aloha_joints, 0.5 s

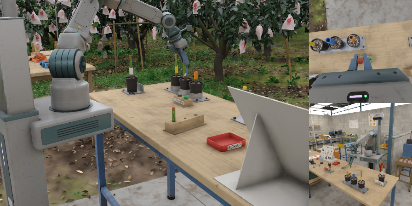R joints -43 46 -58 92 -131 -41 -16, 693 33 207, 41 -11 -90, -23 -97 1, 15. Torso joints 546. Base. Camera -485 -1195 480, 60 75 -27, 78 -63 -2
[-0.758, 0.802, -1.017, 1.613, -2.287, -0.722, -0.280, 0.14, 0.546, 0.000, 0.000, 0.000]

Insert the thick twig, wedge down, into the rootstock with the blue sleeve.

[-0.766, 1.018, -1.101, 1.176, -2.333, -0.972, 0.150, 0.11, 0.546, 0.000, 0.000, 0.000]
